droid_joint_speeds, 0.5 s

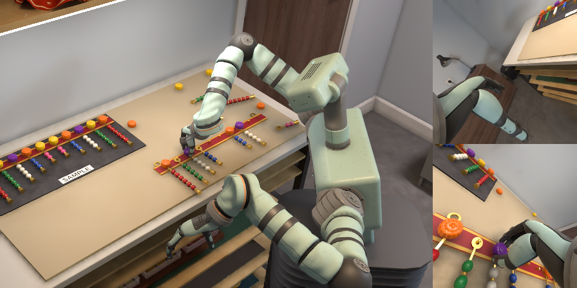R joints 130 55 -108 115 -130 115 -73, 510 -173 36, 0 0 -100, 44 -90 0, 27, tips 13 19 105, 18 58 106, 3 59 106. L joints 137 111 -95 123 115 -98 87, 476 374 181, 0 0 -100, -96 -29 0, 81, tips 13 10 103, 18 -89 104, 3 -90 105. Torso joints 132. Base. Camera 485 1325 1227, -3 -79 -61, -100 -3 9

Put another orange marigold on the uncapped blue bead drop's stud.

[0.13, 0.12, -0.06, -0.17, 0.04, -0.07, -0.37, 0.41, 0.000, -0.019, 0.000, 0.000, 0.022, -0.002, 0.000, 0.018, -0.002, 0.00, 0.00, 0.00, 0.00, 0.00, 0.00, 0.00, 0.00, 0.000, 0.000, 0.000, 0.000, 0.000, 0.000, 0.000, 0.000, 0.000, 0.000, 0.000, 0.000, 0.000]
